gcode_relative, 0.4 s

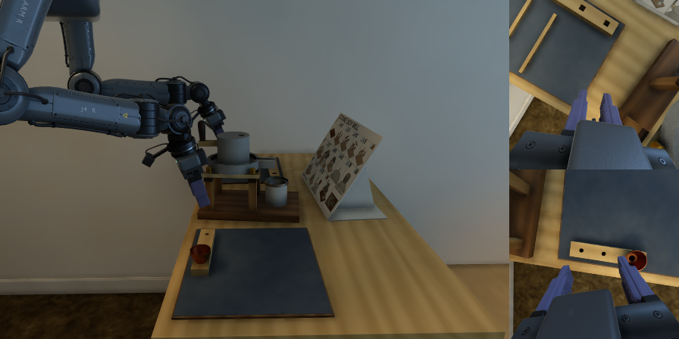R 269 -203 160, 26 0 -96, -3 -100 -1, 70. L 467 242 177, 42 1 -91, 0 -100 -1, 23. Base. Camera 80 -1079 528, 34 88 -32, 93 -36 -1

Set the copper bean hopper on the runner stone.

T1 G91 G1 X-19.2 Y-67.4 Z-47.6 A-0.1 B0.5 C-3.1 S70.0
